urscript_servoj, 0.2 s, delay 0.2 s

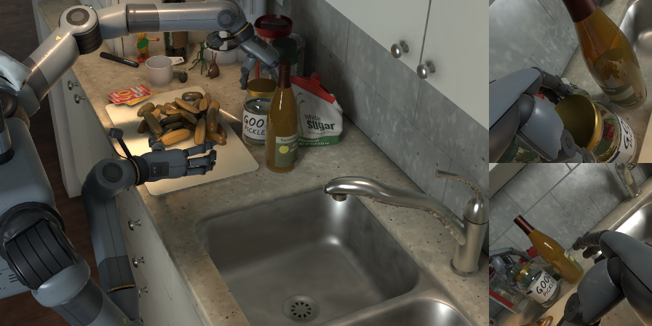R joints 21 13 -61 131 -40 -80 134, 457 88 1074, 61 77 -21, 79 -62 0, 96, tips 17 -24 116, 30 118 116, 6 119 118, -19 119 114. L joints 102 60 -94 63 124 -56 -20, 736 246 1071, -1 -1 -100, -79 62 0, 79, tips 17 2 123, 28 -93 125, 6 -94 125, -14 -43 56. Torso joints 599. Camera -5 -1255 2075, 33 73 -60, 91 -41 1
servoj([0.3733, 0.2298, -1.0712, 2.2875, -0.6983, -1.3934, 2.3448]) # right
rq_move(0) # right
set_thumb([0.017, -0.024, 0.116]) # right
set_index([0.030, 0.118, 0.116]) # right
set_middle([0.006, 0.119, 0.118]) # right
set_ring([-0.019, 0.119, 0.114]) # right
servoj([1.7728, 1.0514, -1.6368, 1.1062, 2.1722, -0.9837, -0.3432]) # left
rq_move(45) # left
set_thumb([0.017, 0.002, 0.123]) # left
set_index([0.028, -0.093, 0.125]) # left
set_middle([0.006, -0.094, 0.125]) # left
set_ring([-0.014, -0.043, 0.056]) # left
set_torso([0.599])

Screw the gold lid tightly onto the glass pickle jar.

set_thumb([0.017, -0.025, 0.116]) # right
set_index([0.030, 0.119, 0.116]) # right
set_middle([0.006, 0.120, 0.117]) # right
set_ring([-0.020, 0.119, 0.114]) # right
servoj([1.7701, 1.0502, -1.6376, 1.1050, 2.1726, -0.9843, -0.3451]) # left
rq_move(5) # left
set_thumb([0.017, 0.009, 0.123]) # left
set_index([0.029, -0.103, 0.125]) # left
set_middle([0.006, -0.102, 0.125]) # left
set_ring([-0.014, -0.041, 0.061]) # left
